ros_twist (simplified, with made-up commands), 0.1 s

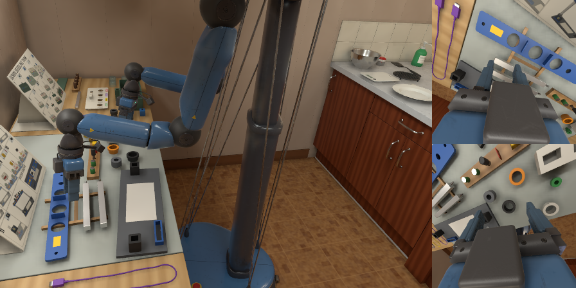R 424 -97 151, 18 19 -97, -5 -98 -20, 94. L 488 318 140, 6 20 -98, 57 -81 -13, 44. Base. Camera 112 1088 813, -5 -85 -52, -100 1 8

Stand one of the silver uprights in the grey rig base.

right_twist: {linear: {x: 0.000, y: 0.000, z: 0.000}, angular: {x: 0.00, y: 0.00, z: 0.00}}
right_gripper: {position: 0.094}
left_twist: {linear: {x: 0.002, y: -0.055, z: -0.059}, angular: {x: 0.18, y: -0.15, z: 0.65}}
left_gripper: {position: 0.038}
cmd_vel: {linear: {x: 0.000, y: 0.000}, angular: {z: 0.00}}
